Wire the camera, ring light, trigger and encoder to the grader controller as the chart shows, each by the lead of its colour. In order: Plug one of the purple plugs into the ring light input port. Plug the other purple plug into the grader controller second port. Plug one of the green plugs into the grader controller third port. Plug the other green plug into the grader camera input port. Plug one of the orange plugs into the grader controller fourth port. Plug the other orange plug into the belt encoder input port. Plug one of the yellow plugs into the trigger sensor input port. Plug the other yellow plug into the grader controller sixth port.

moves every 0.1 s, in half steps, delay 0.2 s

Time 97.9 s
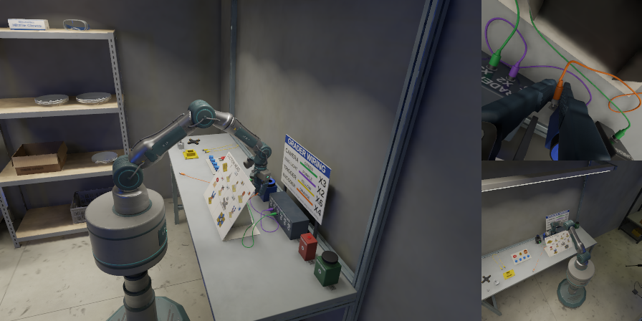C525 R532717598498600499442499582012e460598571

R536506393508522499500
R535510398508520499500
R533516406508518499500
R529524421508516499500
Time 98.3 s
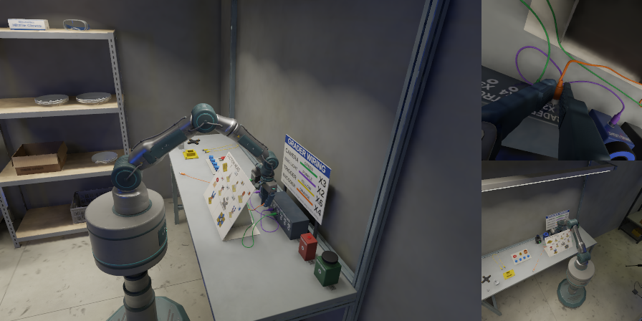C525 R540718576498600505456495590012e465598558

R517534452506512499500
R506538482
R500528500
R498512503
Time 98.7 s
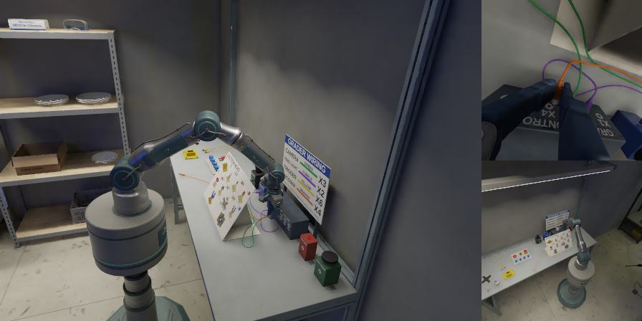C525 R546724560499599512467489594012e469603548

hold
hold
hold
hold
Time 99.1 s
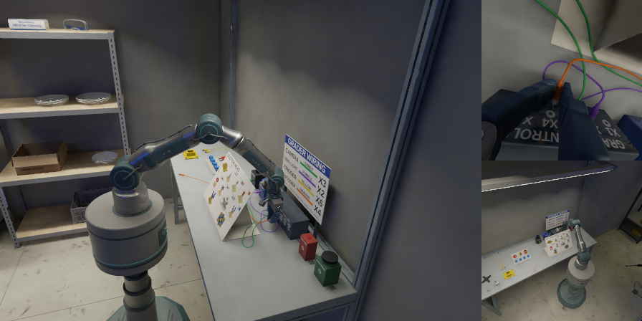C525 R546728560500599511467489594012e471606548

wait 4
R509498505499500502500
R518498509
R521498509
R515496507500502500500
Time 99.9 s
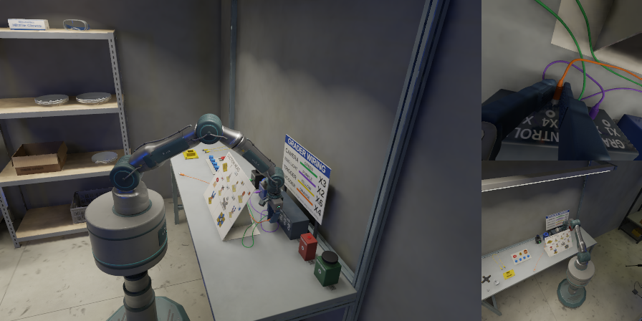C525 R546728560499599511467489594012e471606548

R510496503
R508498503
R504498501
hold
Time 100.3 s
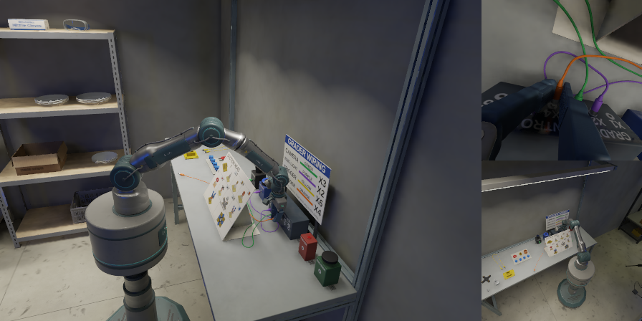C525 R550728562498599511468489594012e473610549

hold
hold
R506496502
R512496504
